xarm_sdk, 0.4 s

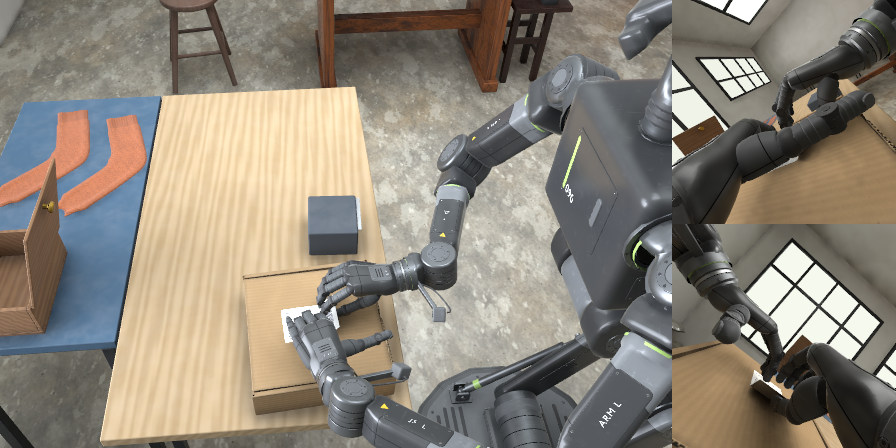R 473 -17 102, 71 7 -70, 69 14 71, 17, tips 15 30 125, 21 62 125, 4 63 125, -13 63 122, -27 65 109. L 497 37 80, 13 -53 -84, -29 79 -54, 44, tips 123 -19 41, 21 -78 125, 4 -78 125, -13 -78 121, -29 -103 103. Base. Camera 509 689 1088, -4 -69 -73, -100 7 0
right.set_servo_cartesian([472.9, -16.6, 101.8, 134.4, 3.0, 98.6])
right.set_gripper_position(155)
right.move_thumb(15.2, 29.9, 124.5)
right.move_index(21.5, 62.3, 125.3)
right.move_middle(4.2, 62.5, 125.5)
right.move_ring(-12.6, 62.6, 121.6)
right.move_little(-27.1, 65.0, 109.4)
left.set_servo_cartesian([497.2, 37.0, 80.5, -147.1, -2.7, -161.8])
left.set_gripper_position(388)
left.move_thumb(123.3, -19.1, 41.0)
left.move_index(20.8, -77.7, 125.1)
left.move_middle(3.7, -78.2, 124.7)
left.move_ring(-12.5, -77.8, 121.0)
left.move_little(-29.1, -103.1, 102.7)
base.move(0.0, 0.0, 0.0)

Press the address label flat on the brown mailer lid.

right.set_servo_cartesian([473.0, -16.7, 101.8, 134.4, 3.1, 98.6])
right.set_gripper_position(163)
right.move_thumb(14.1, 29.0, 124.5)
right.move_index(21.4, 62.4, 125.2)
right.move_middle(4.3, 62.2, 124.6)
right.move_ring(-12.6, 62.6, 121.7)
right.move_little(-27.1, 65.1, 109.5)
left.set_servo_cartesian([496.8, 34.5, 78.4, -147.1, -2.7, -161.8])
left.set_gripper_position(391)
left.move_thumb(123.6, -19.1, 41.1)
left.move_index(20.5, -77.5, 125.8)
left.move_middle(3.8, -78.2, 124.6)
left.move_ring(-12.6, -77.7, 121.0)
left.move_little(-28.4, -104.8, 102.2)
base.move(0.1, 0.1, 0.0)
